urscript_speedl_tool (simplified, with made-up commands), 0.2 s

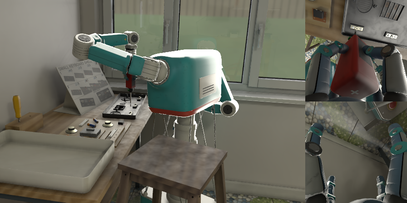R 225 738 1811, 0 100 -3, -88 2 48, 126, tips 0 -73 123, 72 0 123, 0 72 123, -72 0 123. L -111 336 1566, 1 100 2, -78 0 62, 35, tips 0 23 122, 25 0 122, 0 -25 122, -23 0 122. Base. Camera 1291, 1 29 96, 100 -3 0

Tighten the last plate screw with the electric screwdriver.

right: speedl(in_tool([0.000, 0.000, 0.000, 0.00, 0.00, 0.00]), a=5)
right: rq_move(0)
right: set_thumb([0.000, 0.000, 0.000])
right: set_index([0.000, 0.000, 0.000])
right: set_middle([0.000, 0.000, 0.000])
right: set_ring([0.000, 0.000, 0.000])
left: speedl(in_tool([0.021, -0.001, 0.037, 0.00, 0.00, 0.00]), a=5)
left: rq_move(215)
left: set_thumb([0.000, 0.000, 0.000])
left: set_index([0.000, 0.000, 0.000])
left: set_middle([0.000, 0.000, 0.000])
left: set_ring([0.000, 0.000, 0.000])
set_base([0.001, 0.001, -0.01])
